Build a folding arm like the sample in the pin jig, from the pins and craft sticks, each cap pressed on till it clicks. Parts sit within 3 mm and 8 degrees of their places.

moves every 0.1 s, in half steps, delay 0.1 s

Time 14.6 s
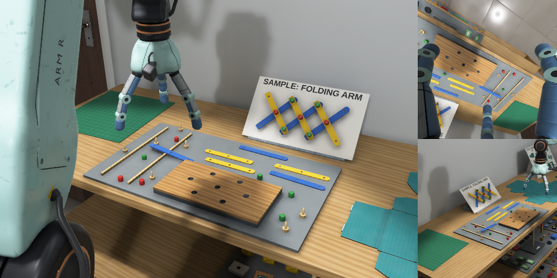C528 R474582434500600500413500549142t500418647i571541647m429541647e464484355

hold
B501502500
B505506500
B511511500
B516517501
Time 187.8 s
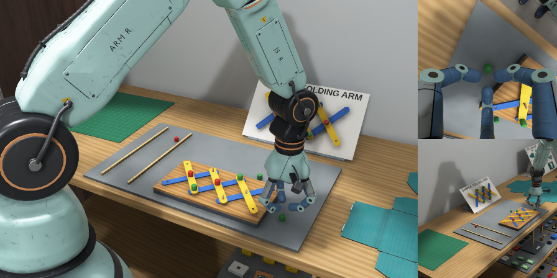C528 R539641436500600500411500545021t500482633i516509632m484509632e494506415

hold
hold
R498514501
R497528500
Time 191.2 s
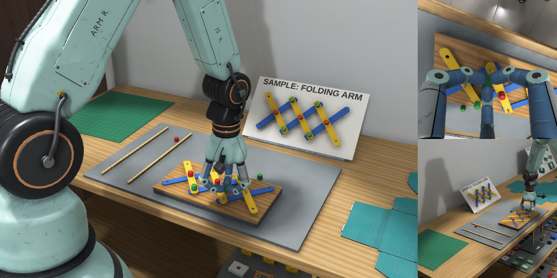C528 R506637447500600500424501565009t500489632i511506632m489506631e477497421

hold
R500500500
R500500500500502500500
hold
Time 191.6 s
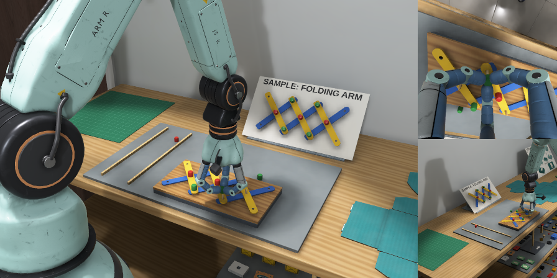C528 R505637447500600500424500565009t500489632i511506632m489506631e477497422

Ri493497496
R502502499
R502506499
R502508499
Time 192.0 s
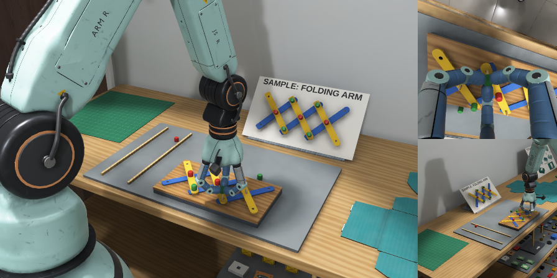C528 R505638447500600500424500566009t500489632i511506632m489506631e477497422

R500510500
R500512500
R500512500
R500510500
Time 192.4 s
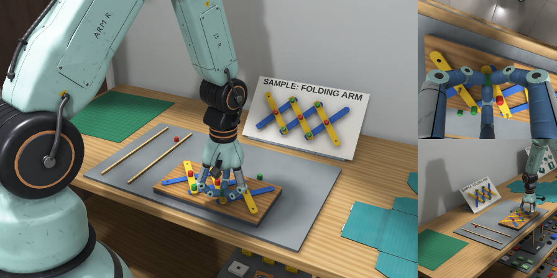C528 R506640447500600500424500566009t500489632i511506632m489506631e478498423

R500508500
hold
R500502500
hold
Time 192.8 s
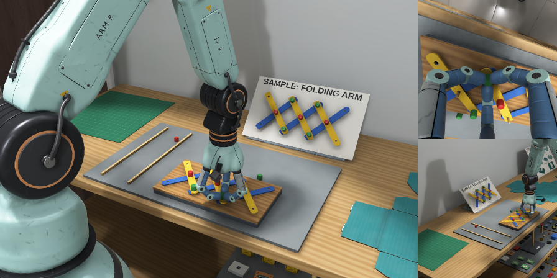C528 R506642447500600500424500566009t500489632i511506632m489506631e479500424

hold
Rt500506496i489495492m510494493
R500504500t500514489i479489481m520489482
R500508500t500522481i471484467m528484468
R500514500t500523479i470484464m530483465
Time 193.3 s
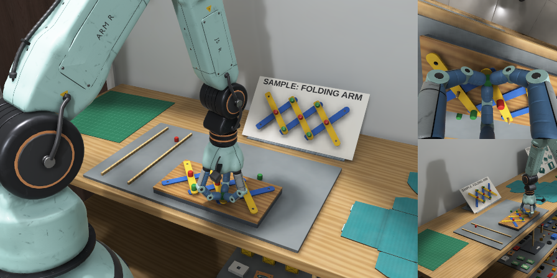C528 R506642447500600500424500566008t500489631i511506631m488506631e479500424

R500522500
R500528500
R500528500t500523479i471482465
R500526500t500523480
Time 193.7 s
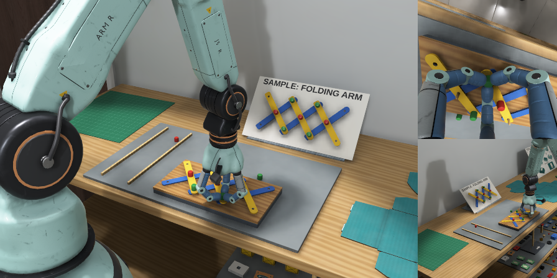C528 R506642447501600501424500565009t500490630i511507631m488507630e480500424

R500518500
R500508500
R500502500
R500496500
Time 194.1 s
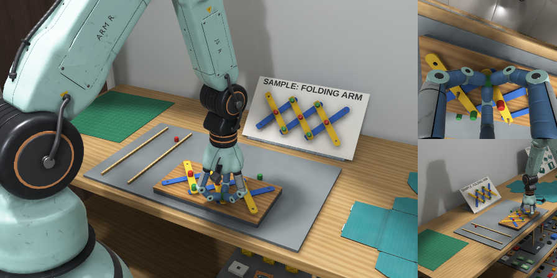C528 R506642447500600500424500566008t500489631i511507631m488507631e479500424

R500494500
hold
hold
hold
R500504500t500513490i482489484m519489484
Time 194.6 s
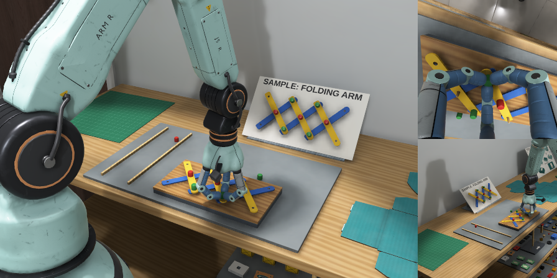C528 R506641447500600500424500566008t500490631i511507632m488506632e479500424

R500506500t500500499i499500500m501500500
Rt500498500i501501500m499501500
Rt500496500i503502500m496502500
R500500500t500494500i505503500m495503500
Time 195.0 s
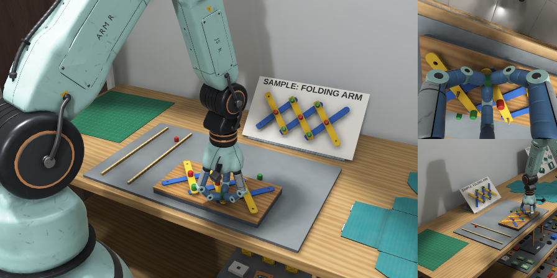C528 R506642447500600500424500566010t500488631i511507632m488507632e479500424

R500494500t500494501i505503501
R500482500i503501501m499501501
R502472503t500499501
R520470525500506500500
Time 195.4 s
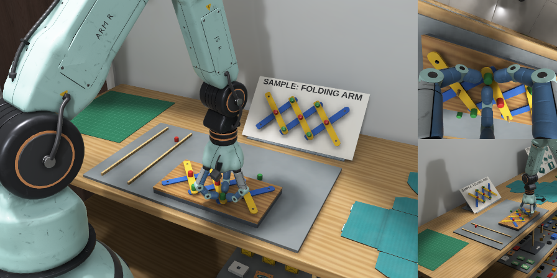C528 R506640447500600500424500566022t500482632i516510633m483509632e478499423

R540476550500514500500
R552488569500518500500
R558500576500520500500
R561508580500522500500
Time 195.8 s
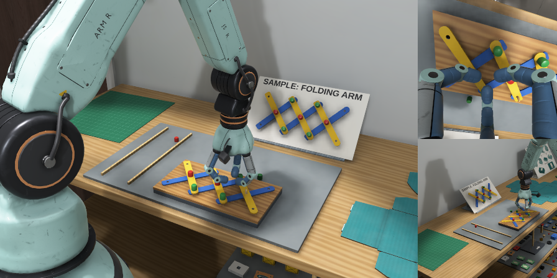C528 R513635456500600500430500572021t500482633i517509633m484509633e479500424

R558514576500522500500
R552518566502518499500
R542520553502514499500
R529518536502510499500
